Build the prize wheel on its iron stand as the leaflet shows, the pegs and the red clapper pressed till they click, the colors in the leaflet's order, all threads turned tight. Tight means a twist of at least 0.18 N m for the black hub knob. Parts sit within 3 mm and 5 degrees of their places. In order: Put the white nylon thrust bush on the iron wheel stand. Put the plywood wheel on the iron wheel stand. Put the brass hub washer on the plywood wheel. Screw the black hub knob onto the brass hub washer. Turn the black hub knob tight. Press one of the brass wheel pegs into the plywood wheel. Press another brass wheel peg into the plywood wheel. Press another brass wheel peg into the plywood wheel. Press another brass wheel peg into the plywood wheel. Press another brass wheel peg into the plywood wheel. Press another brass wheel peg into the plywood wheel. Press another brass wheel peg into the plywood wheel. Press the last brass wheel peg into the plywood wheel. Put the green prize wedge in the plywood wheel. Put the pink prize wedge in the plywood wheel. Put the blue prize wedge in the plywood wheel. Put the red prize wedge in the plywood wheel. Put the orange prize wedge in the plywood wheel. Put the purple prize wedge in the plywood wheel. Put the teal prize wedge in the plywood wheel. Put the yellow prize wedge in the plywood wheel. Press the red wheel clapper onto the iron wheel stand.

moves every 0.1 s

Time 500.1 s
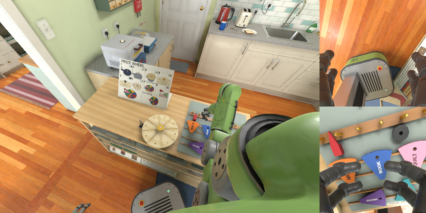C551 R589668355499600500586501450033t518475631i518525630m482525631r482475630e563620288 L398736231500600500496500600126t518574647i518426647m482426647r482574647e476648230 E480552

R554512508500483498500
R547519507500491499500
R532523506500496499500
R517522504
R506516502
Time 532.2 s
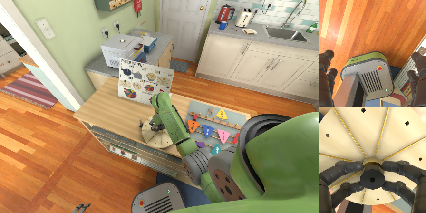C551 R506676346501600500590500543023t519480630i518519631m482520631r482480630e545621279 L398735231500600500496500600126t518574647i518426647m482426647r482574647e477650230 E480552

R502501500500473500500t499508500i500495500m500495500r500505500
R502501500500487500500i500495500m500501500r500499500
Rt500501496i500488493m500489493r500512493
Rt500508491i500478484m500477484r500523484
R503502500499502500500t500513489i500473479m500471478r500528479
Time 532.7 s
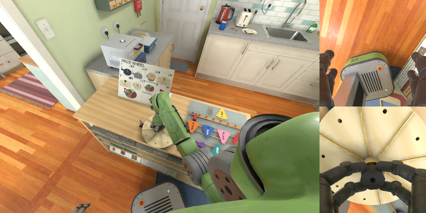C551 R507677346501600500576499565012t519484629i518512630m482514630r482485630e545620279 L398735231500600500496500600126t518574647i518426647m482426647r482574647e477650230 E480552

R502500500500508500500t500510493i500480486m500478486r500522486
R502499500500518500500i500482487m500480487r500521487
R502499500500534500500t500512493i500479485m500477485r500524485
R501500500500548500500t500511494i500481486m500479486r500523486
R501499500500555500500r500522486
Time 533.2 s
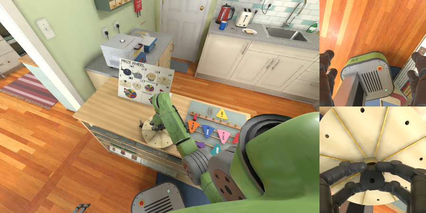C551 R507677346500600499597500524011t519485628i518511629m482513629r482485629e545622279 L398735231500600500496500600126t518574647i518426647m482426647r482574647e477650230 E480552

R501499500500557500500t499512493i500479484m500477484r500524484
R501499500500557500500t499513492i500477482m500475482r500526482
R501499500500557499500t499514491i500476481m500474481r500527481
R501499500500557499500t500514491i500477482
R501499500500557500500r500526482
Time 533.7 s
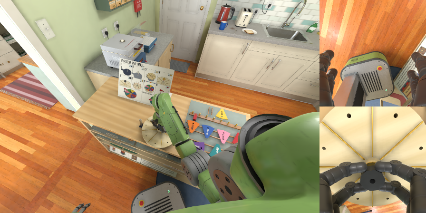C551 R507677346500600500570500429010t518485629i518511629m482514629r482486629e545628279 L398735231500600500496500600126t518574647i518426647m482426647r482574647e477650230 E480552

R501499500499557501500t500513491m500474482
R501499501499557501500
R500499501499558500500t500512492i500478483m500476483r500525483
R500499501499557500500i500479484m500476484r500524484
R501499502500557501500e493501504
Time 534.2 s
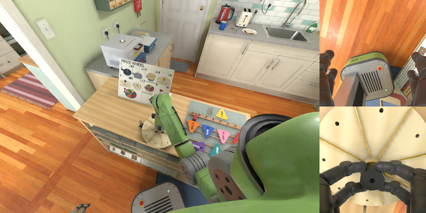C551 R506677346500600500475500403010t519485628i518511629m482513629r482486629e544633280 L398735231500600500496500600126t518574647i518426647m482426647r482574647e477650230 E480552

R501499502500557501500t499511493m500477485
R501499502500557500500m500477484
R501499502499557501500
R501499502500557501500
R502499502500557501500
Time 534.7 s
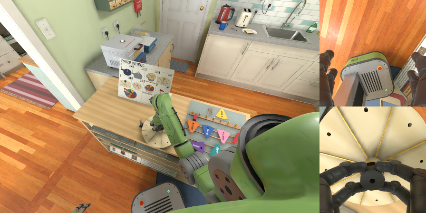C551 R506677346500600500404500472010t519485629i518511629m482514629r482486630e544637281 L398735231500600500496500600126t518574647i518426647m482426647r482574647e477650230 E480552

R502499502500557501500
R502499502500557501500t500511493i500480485m500477485r500523485e493501505
R502499502501557500500
R503499502501558500500e493497503
R503499502501558500500e494494501 Le481502502
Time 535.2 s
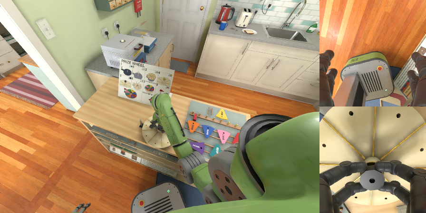C551 R506677346501600500420501560010t519485629i518511629m482514630r482486630e544639282 L399736231500600500496500600126t518574647i518426647m482426647r482574647e477649230 E480552

R503499501501557501500
R503499501501557500500m500478485e494497502 Le482505502
R503499501501555500500
R503499500501542500500i500481485r500523485
R503499500501527500500
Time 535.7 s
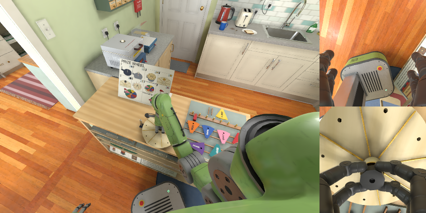C552 R506678346500600500513500599010t519485629i518511629m482513630r482486630e544640282 L399736230500600500496500600126t518574647i518426647m482426647r482574647e477650229 E480552

R503499500501513500500
hold
hold
Rt500508496i500485490m500483490r500518490
Rt500503498i500494497m500493497r500507497
